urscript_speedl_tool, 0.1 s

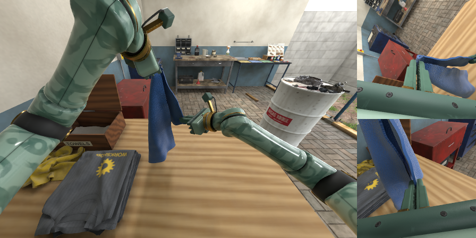R 20 297 407, -69 38 62, 64 -9 77, 3. L -75 90 413, 14 52 84, 37 76 -53, 4. Base. Head 0 36. Camera 1396, 0 59 81, 100 0 0

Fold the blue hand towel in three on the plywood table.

speedl(in_tool([0.006, 0.057, -0.056, 0.17, -0.33, -0.41]), a=5) # right
rq_move(255) # right
speedl(in_tool([-0.014, -0.001, 0.004, -0.01, -0.03, 0.59]), a=5) # left
rq_move(249) # left
set_base([0.000, 0.000, 0.00])
set_head([0.00, 0.00])
